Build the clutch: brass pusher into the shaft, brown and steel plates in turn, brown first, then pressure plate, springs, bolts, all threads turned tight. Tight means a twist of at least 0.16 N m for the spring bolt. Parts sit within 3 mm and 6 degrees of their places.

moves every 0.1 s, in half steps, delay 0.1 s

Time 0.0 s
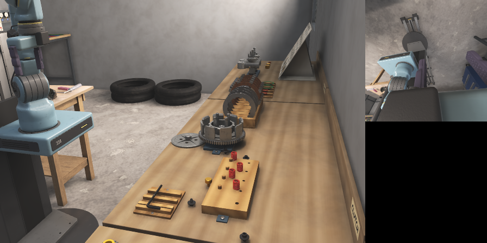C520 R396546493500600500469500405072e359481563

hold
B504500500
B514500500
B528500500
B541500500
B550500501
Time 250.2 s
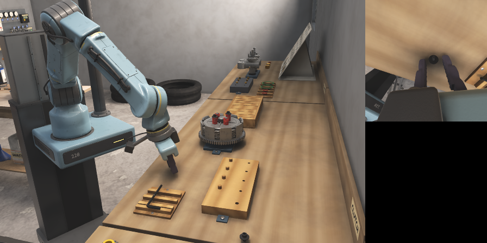C520 R489613461524597507528500404030e420515488

hold
hold
R501502498500504500500
R501502498500508500500
R500502500500512500500
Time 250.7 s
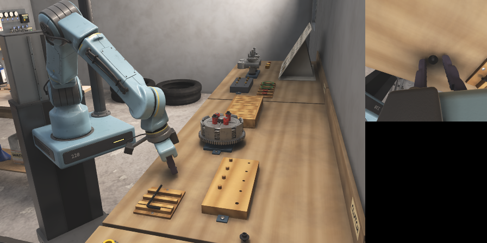C520 R489614461525597507526500403030e420515488

R500502500500516500500
R503502500500516500500
R504502498500516500500
R502504497500510500500
R501504496500504500500
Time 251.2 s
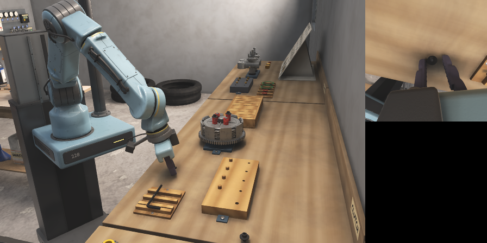C520 R490614461526597503512500401030e422514490

R499504494500502500500
hold
hold
R500500500500500500482
hold
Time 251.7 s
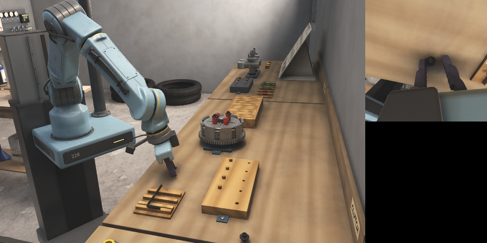C520 R490615460526597503511500401029e422514490

hold
hold
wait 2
R500500500500500500490
hold
hold
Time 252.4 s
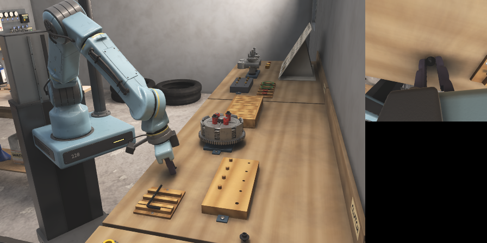C520 R490615460526597503511500401018e422514490

hold
hold
R500496500498500506500
R500492500498500513500
R500490500497500528500
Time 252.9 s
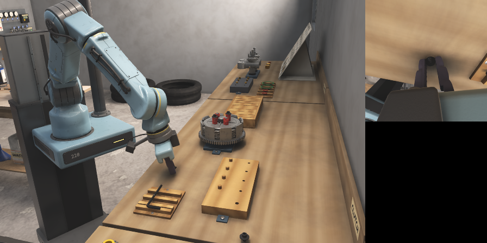C520 R490614460521598502511500401018e424514491

R498494499496500542500
R499498502495498551500
R497498500492498554500
R498498499492500554500
R500498500492500554500
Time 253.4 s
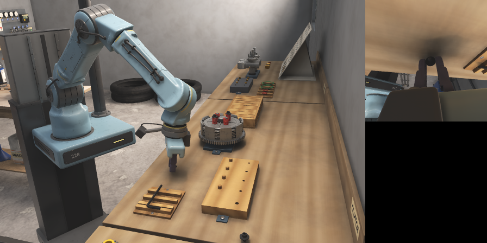C520 R489612460477597497511500401018e444520500

R497500500494498555500
R497500500494498555500
R498500499492500554500
R499500502494500555500
R499502502495498554500
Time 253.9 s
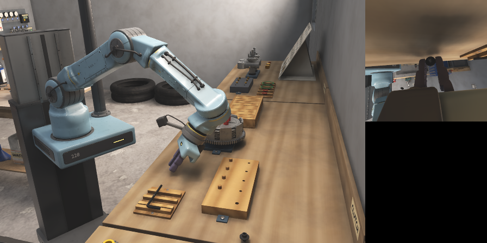C520 R489612460432573492511500401018e464540507

R500504500494498548500
R499502502495500536500
R499502502498500523500
hold
hold
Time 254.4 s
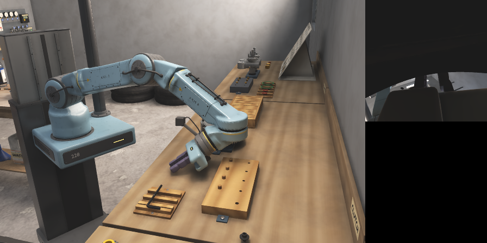C520 R489612460415551490512500401018e473555511

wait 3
R500502500
R500504500499500502500
R500506500
R500508500
R500500500
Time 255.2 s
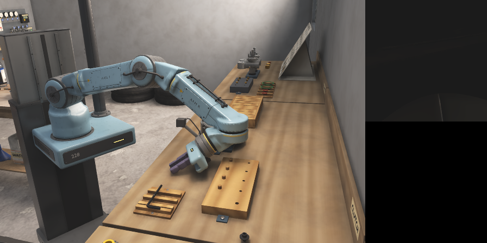C520 R489613460414551490512500401018e473556511

hold
hold
hold
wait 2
R500500500500500500512
hold
